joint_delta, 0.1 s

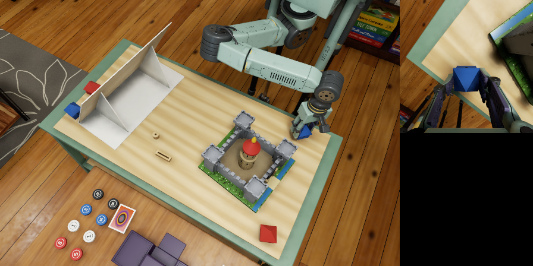R joints 27 106 -77 128 -70 89 53, 497 236 71, 0 1 -100, 77 -64 0, 48. Torso joints 601. Base. Camera 1125 260 985, -38 -29 -88, -61 79 0

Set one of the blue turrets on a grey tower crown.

R541504552479536544410490 B500500500
